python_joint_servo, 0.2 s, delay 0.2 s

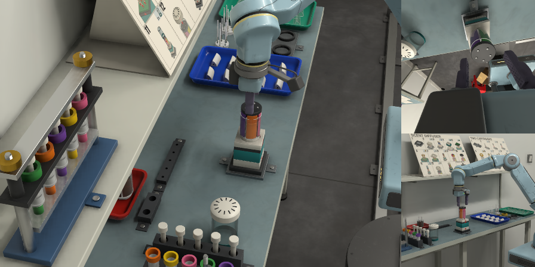R joints -14 30 36 84 -43 85 26, 485 321 186, 0 0 -100, 2 -100 0, 59. Torso joints 399. Camera 310 1399 1001, 19 -75 -63, -97 -25 0
arm.servo_j([-0.242, 0.529, 0.632, 1.466, -0.754, 1.486, 0.461])
arm.gripper.move(0.059)
torso.move(0.399)

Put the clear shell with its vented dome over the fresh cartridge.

arm.servo_j([-0.377, 0.643, 0.707, 1.293, -0.894, 1.611, -0.020])
arm.gripper.move(0.070)
